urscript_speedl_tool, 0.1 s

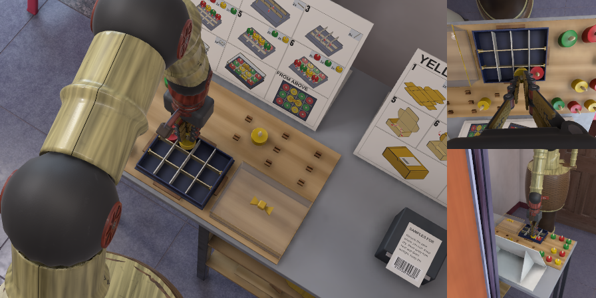R -16 1279 542, 0 100 0, -85 0 53, 8. Camera 1347, 4 93 37, 100 -5 0

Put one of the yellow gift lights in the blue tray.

speedl(in_tool([0.002, 0.001, 0.019, 0.00, 0.00, 0.00]), a=5)
rq_move(244)
